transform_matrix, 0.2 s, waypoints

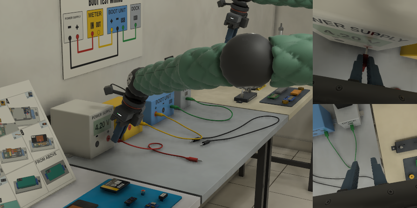R 719 -611 1031, 25 -7 -97, -29 -96 0, 26. L 1013 -66 809, 42 -13 -90, -29 -96 0, 11. Base. Camera 587 1404 1349, 19 -94 -27, -98 -20 1
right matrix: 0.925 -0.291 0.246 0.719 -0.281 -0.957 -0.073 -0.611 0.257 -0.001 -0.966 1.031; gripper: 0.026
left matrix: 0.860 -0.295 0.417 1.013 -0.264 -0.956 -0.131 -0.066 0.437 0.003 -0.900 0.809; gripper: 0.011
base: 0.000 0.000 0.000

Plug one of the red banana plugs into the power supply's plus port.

right matrix: 0.925 -0.291 0.246 0.719 -0.281 -0.957 -0.074 -0.611 0.257 -0.001 -0.966 1.031
left matrix: 0.860 -0.295 0.418 1.019 -0.264 -0.956 -0.131 -0.068 0.438 0.002 -0.899 0.810; gripper: 0.000
